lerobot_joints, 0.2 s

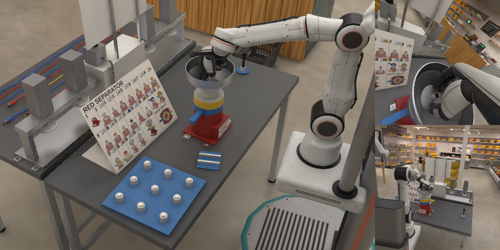R joints -8 -7 115 -60 73 61, 543 -51 1027, 0 -1 -100, 52 -85 1, 43, tips 21 35 176, 34 98 178, 9 99 178, -14 57 93, -31 56 84. Torso joints 424. Base. Camera 53 1395 2086, 28 -71 -65, -93 -37 0
{"j1.pos": -7.8, "j2.pos": -7.5, "j3.pos": 114.6, "j4.pos": -59.6, "j5.pos": 73.1, "j6.pos": 61.4, "grip.pos": 31, "thumb_x.pos": 21.4, "thumb_y.pos": 34.5, "thumb_z.pos": 176.5, "index_x.pos": 34.0, "index_y.pos": 98.2, "index_z.pos": 178.1, "middle_x.pos": 8.9, "middle_y.pos": 98.6, "middle_z.pos": 178.2, "ring_x.pos": -14.4, "ring_y.pos": 57.4, "ring_z.pos": 92.7, "little_x.pos": -30.6, "little_y.pos": 55.6, "little_z.pos": 83.6, "t1.pos": 424.4, "forward.pos": 0.0, "left.pos": 0.0, "turn_left.pos": 0.0}

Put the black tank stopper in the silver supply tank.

{"j1.pos": -7.8, "j2.pos": -7.7, "j3.pos": 113.6, "j4.pos": -59.7, "j5.pos": 74.3, "j6.pos": 60.2, "grip.pos": 31, "thumb_x.pos": 21.4, "thumb_y.pos": 34.2, "thumb_z.pos": 176.6, "index_x.pos": 33.6, "index_y.pos": 98.0, "index_z.pos": 177.7, "middle_x.pos": 8.9, "middle_y.pos": 98.8, "middle_z.pos": 178.3, "ring_x.pos": -14.4, "ring_y.pos": 57.4, "ring_z.pos": 93.4, "little_x.pos": -29.6, "little_y.pos": 55.4, "little_z.pos": 84.9, "t1.pos": 424.5, "forward.pos": 0.0, "left.pos": 0.0, "turn_left.pos": 0.0}
